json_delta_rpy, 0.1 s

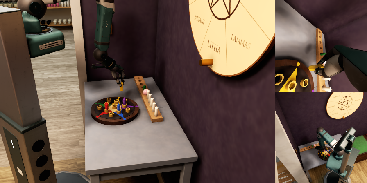R 465 -123 124, 3 -34 -94, 99 15 -3, 3, tips 15 35 124, 16 60 126, 7 45 63. Base. Camera -519 -1061 782, 68 57 -46, 64 -77 1

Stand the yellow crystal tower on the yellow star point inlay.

{"arm": {"position": {"x": -17.5, "y": -3.5, "z": -4.4}, "rotation": {"roll": 0.4, "pitch": 0.1, "yaw": -1.9}, "grip": 0.00}}
